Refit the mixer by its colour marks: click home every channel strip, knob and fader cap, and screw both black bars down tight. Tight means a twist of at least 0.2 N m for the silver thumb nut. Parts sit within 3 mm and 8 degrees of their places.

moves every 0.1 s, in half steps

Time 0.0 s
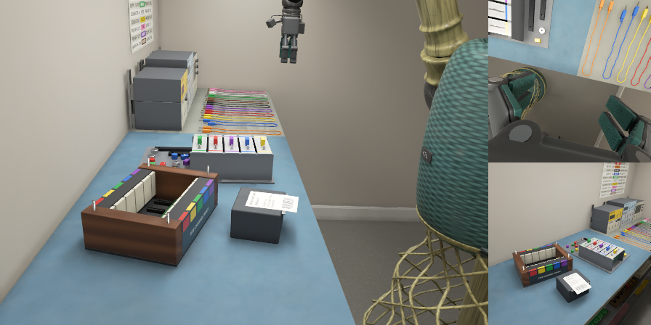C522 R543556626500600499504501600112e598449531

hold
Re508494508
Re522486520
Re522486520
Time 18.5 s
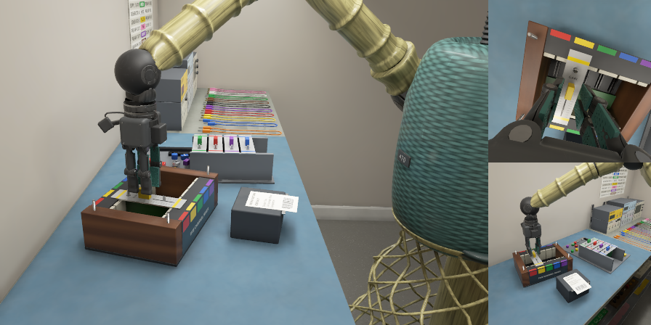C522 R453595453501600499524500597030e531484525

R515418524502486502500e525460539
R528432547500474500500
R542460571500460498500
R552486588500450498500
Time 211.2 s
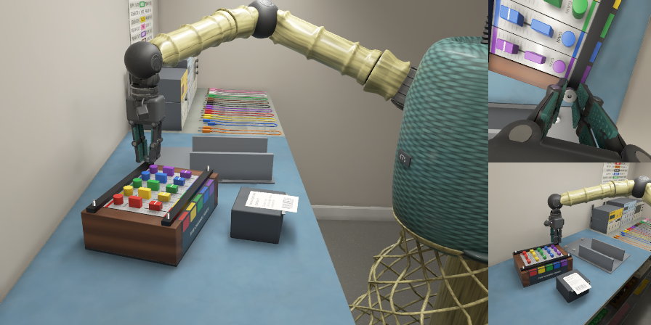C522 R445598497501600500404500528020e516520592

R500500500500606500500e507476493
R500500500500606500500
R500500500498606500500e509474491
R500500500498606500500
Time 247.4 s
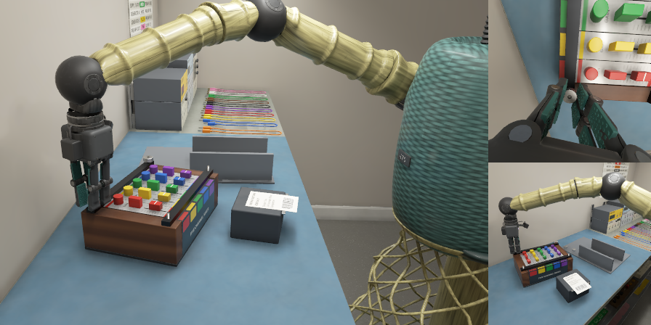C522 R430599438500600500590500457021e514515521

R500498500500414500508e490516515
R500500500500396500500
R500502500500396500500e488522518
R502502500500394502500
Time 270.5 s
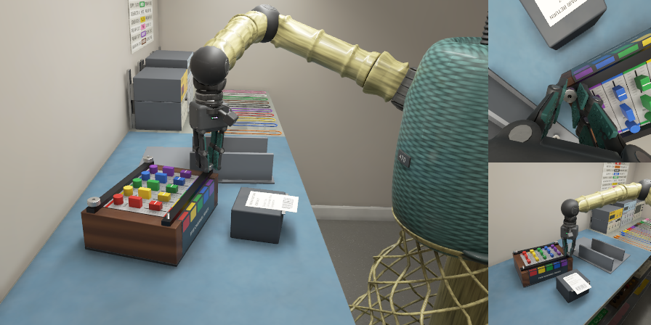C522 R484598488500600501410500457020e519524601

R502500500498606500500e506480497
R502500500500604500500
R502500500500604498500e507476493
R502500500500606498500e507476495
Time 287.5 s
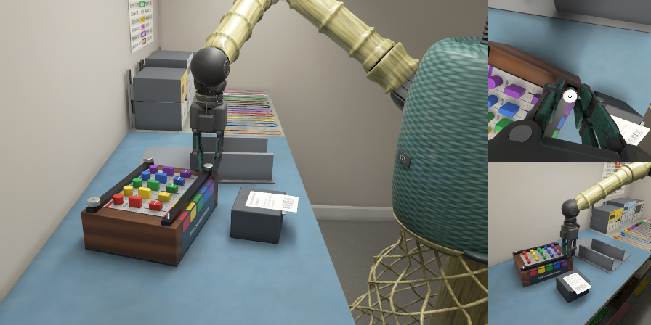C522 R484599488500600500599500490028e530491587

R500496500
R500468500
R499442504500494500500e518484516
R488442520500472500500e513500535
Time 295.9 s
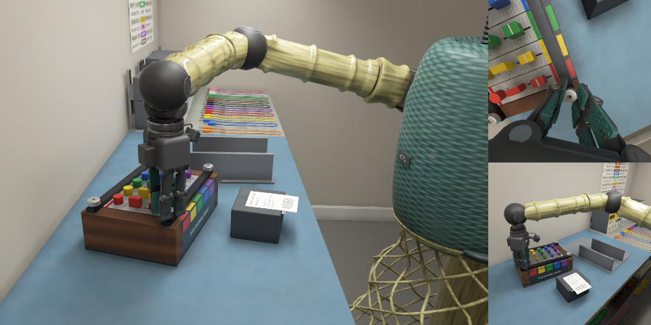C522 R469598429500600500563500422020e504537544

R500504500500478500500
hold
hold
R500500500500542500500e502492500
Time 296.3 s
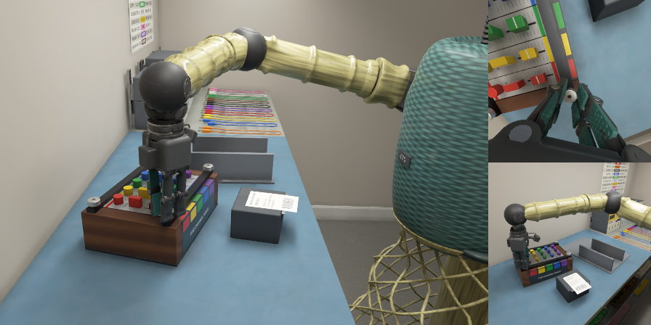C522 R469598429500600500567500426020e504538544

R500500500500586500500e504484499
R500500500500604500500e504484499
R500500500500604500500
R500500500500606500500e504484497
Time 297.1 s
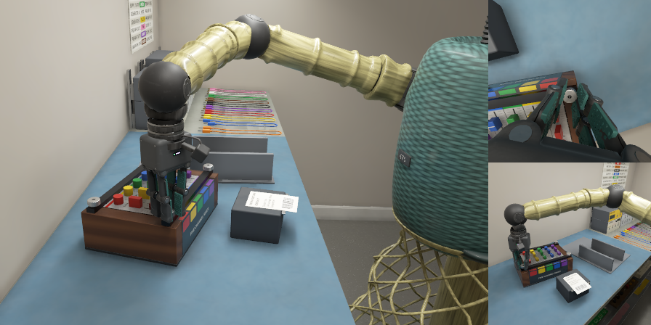C522 R469598429500600500427500431020e506529542

R500502500500606500500
R500502500498604500500e506480497
R500502500498604500500
R500502500500604500500e509474495
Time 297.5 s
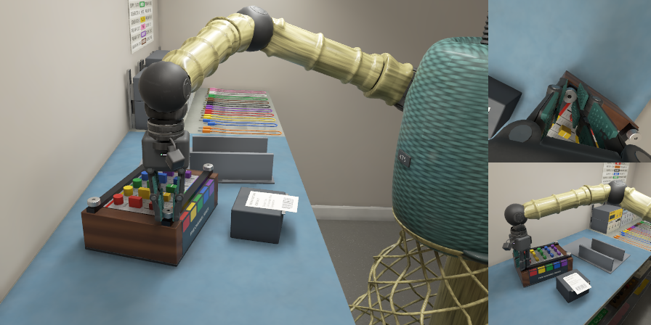C522 R469598429500600500400500502020e508524541

R500502500500604500500
R500502500500606500500e511470492
R500502500500606500500
R500502500500604500500e511472491
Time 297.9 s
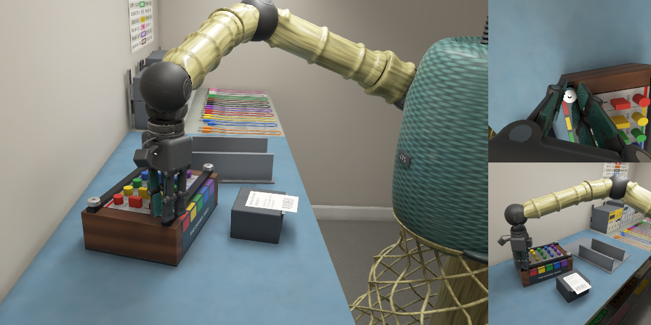C522 R469598429500600500431500572020e510517539

R500502500498604500500
R500502500498606500500e515468488
R500502500500606500500
R500502500500604498500e516468484
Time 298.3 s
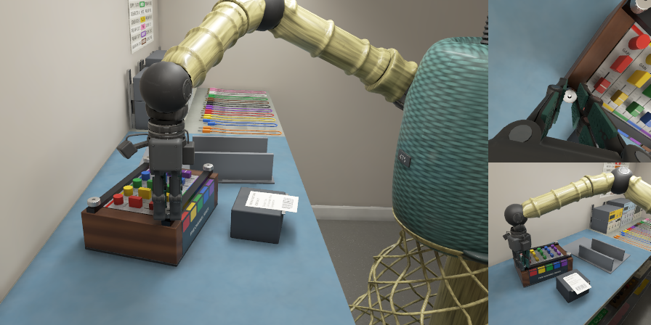C522 R469598429500600500492500600020e513510536

R500502500498604500500e516468486
R498502500498606500500
R498502500498606500500e521466479
R498502500500604500500
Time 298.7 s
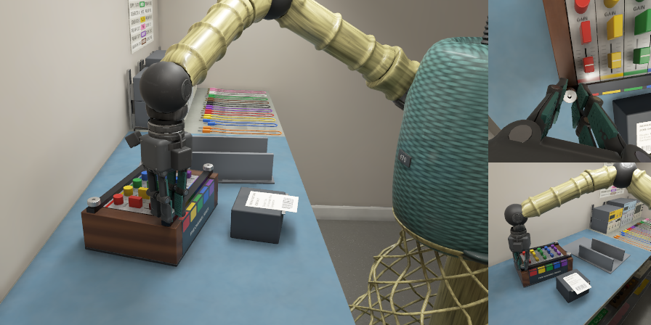C522 R469599429500600500572500569020e518503532

R498502500500604500500e523466475
R500502500500604500500
R498502500500598500500e526466470
R498502500500562500500
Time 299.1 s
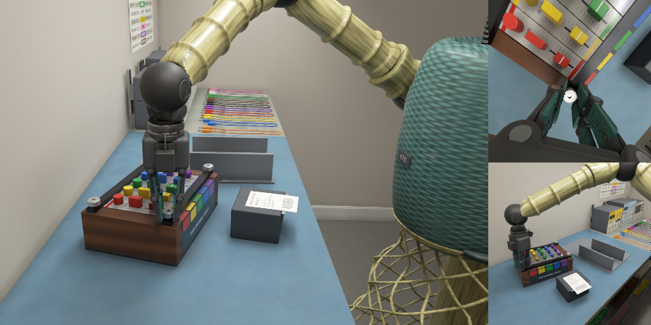C522 R469599428500600500600500505020e523495526

hold
R498502500500504500500
hold
hold
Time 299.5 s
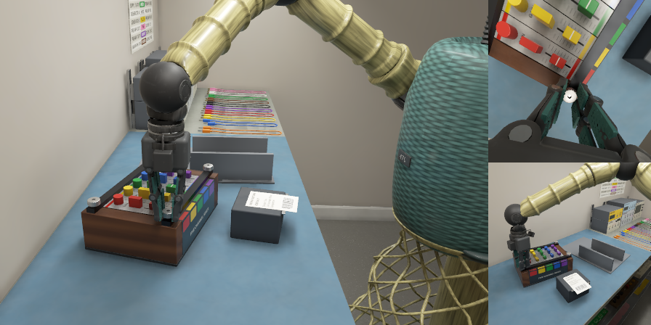C522 R469599428500600500600500500020e524494525

R498502500500452500510e484518518
R498502500500406500508e472534532
R500502502500388500500e468542534
R502498500500388500500e472542532
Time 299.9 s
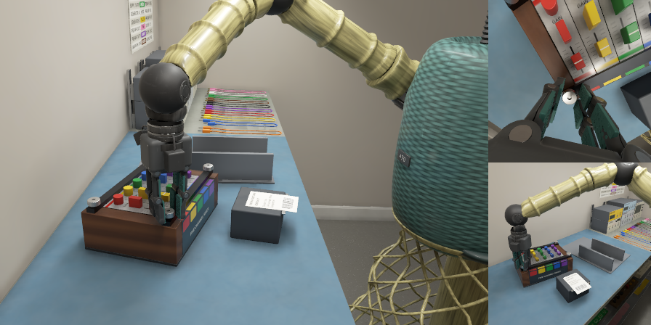C522 R469599429500600500580500561028e520500530

R502498498500390502500e475540527
R500500498500390502500
R500500500500390500500e477540523
R500500500502390500500
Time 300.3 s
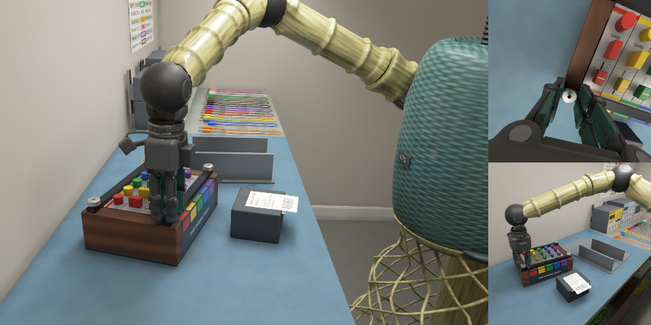C522 R469599429500600500510500600028e515508535

R500500500500392500500e480540519
R502500498500394500500e482538518
R500502500500396500500e484536514
R500500500500396502500e485532512
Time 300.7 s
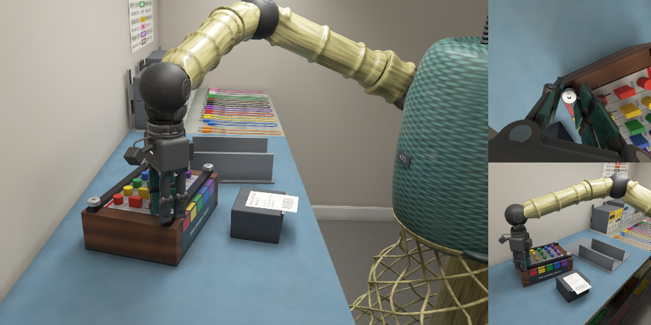C522 R469599429500600499436501577028e511516539

R502500500500394502500
R502500500500394500500e487534510
R500500500502396500500
R500500498500396500500e491528505
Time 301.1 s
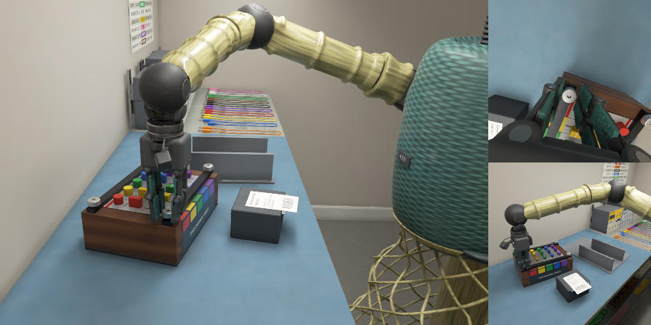C522 R469599429500600500402501518028e508523541

R502500498500394502500e491528509
R502500500500394502500e491530507
R500500502500394500500
R498500500500394500500e492524503
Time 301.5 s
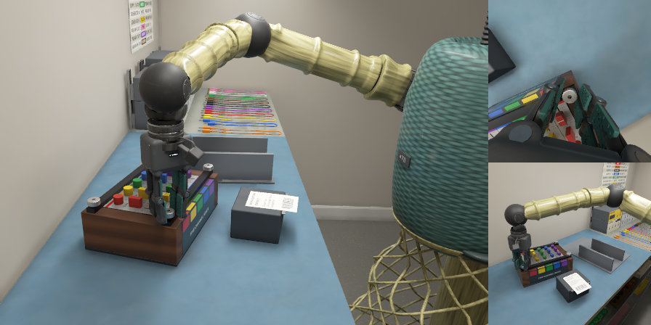C522 R469599429501600500424500435028e506528543

R500500500500396502500e492524503
R502502500500396500500e492528503
R500500500502394500500
R500500500500394502500e494522501
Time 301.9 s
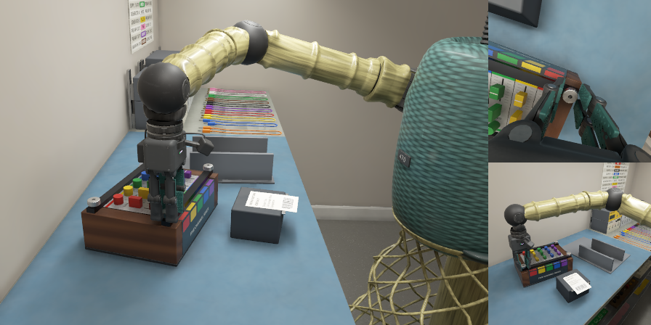C522 R469599429500600500492500400028e505533543

R502500498500394502500
R502500500500396500500e496518503
R500498500500394500500e496518503
R500502500500394500500e494524501
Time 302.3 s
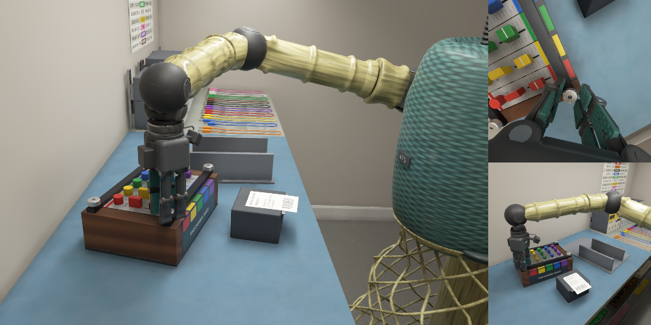C522 R469599429500600500565500424028e504537544

R500500500500402500500
R500500500500438502500
hold
hold
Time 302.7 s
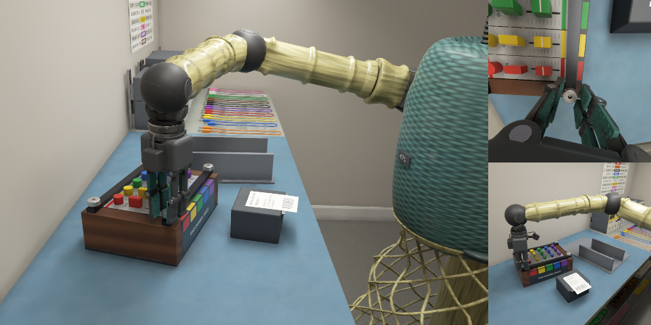C522 R469599429499600500588501453028e504539544

hold
R500500500500542498472e500500498
R502500500500584498500e501492496
R502500500500600500500e501490496
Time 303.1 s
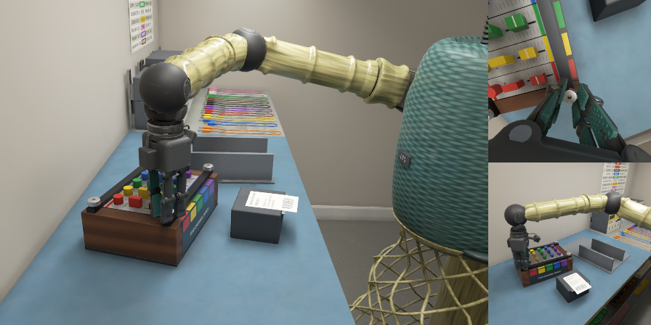C522 R469599429500600500563500422020e504538544

R500500500500602500500
R500500500500602500500e504482497
R500500500500604500500
R500500500500606500500e506478499
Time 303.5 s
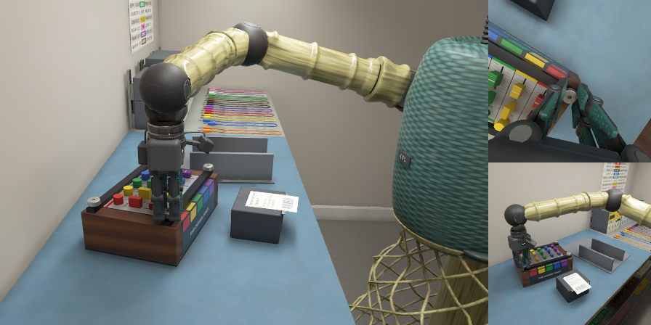C522 R469599429500600500501500400020e505534543

R500500500500606500500e503484496
R500500500500606500500
R500500500500608498500e506480497
R500500500500608498500
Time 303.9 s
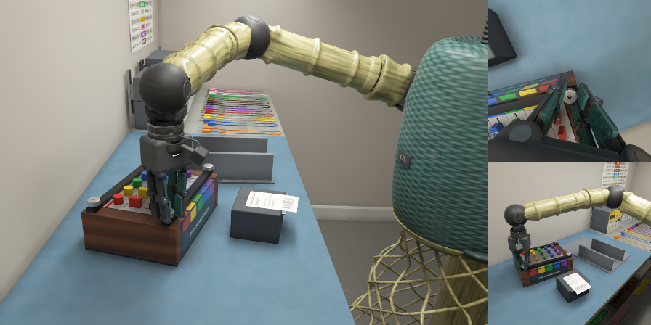C522 R469599429500600500423500437020e506530542

R500500500500606500500e508476497
R500500500500608500500
R500500500500608500500e507476495
R500500500500606500500
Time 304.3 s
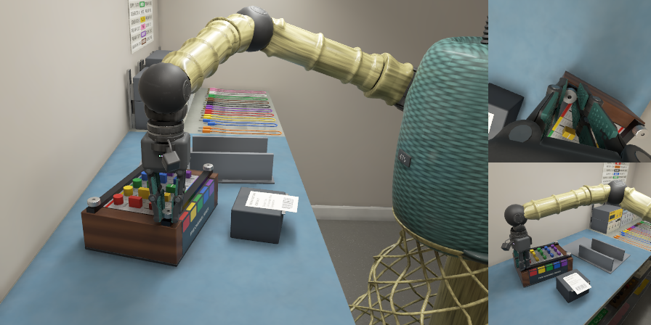C522 R469599429500600500401500512020e508524541

R500500500500606500500e509474495
R500500500500606500500
R500500500500606500500e511472491
R500500500500606500500
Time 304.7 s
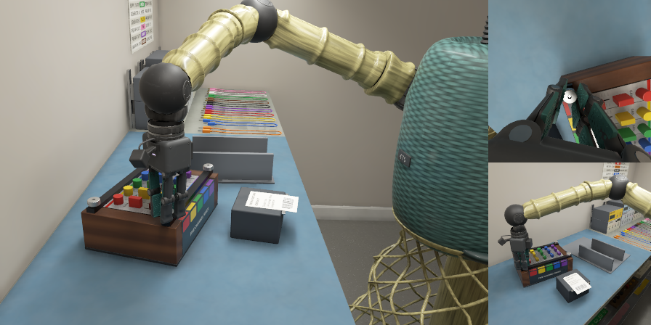C522 R469599429500600500438500579020e510518539

R500500500500606500500e515468488
R500500500498608500500
R500500500498608500500e516464486
R500500500500606500500e516466484
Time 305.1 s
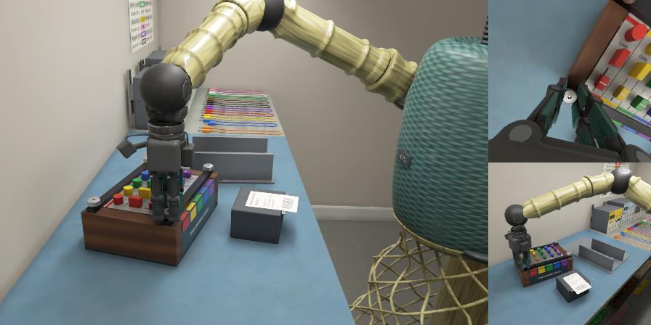C522 R469599429500600500514500599020e513510536

R500500500500606500500
R500498500500606500500e521464479
R500498500500606500500
R500498500500606500500e523464477
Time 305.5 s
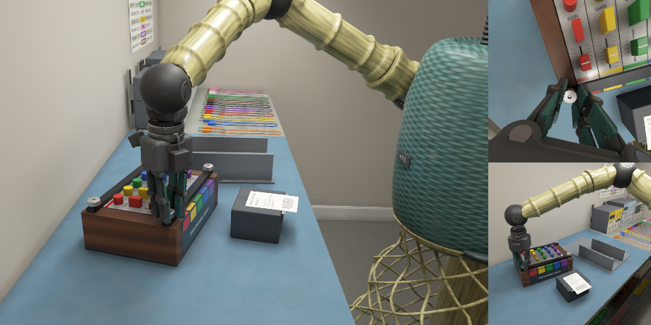C522 R469599429500600500580500560020e518503532

R500498500500608500500
R500498500500608500500e528462470
R500498500500604500500
R500498500500570500500e530464468
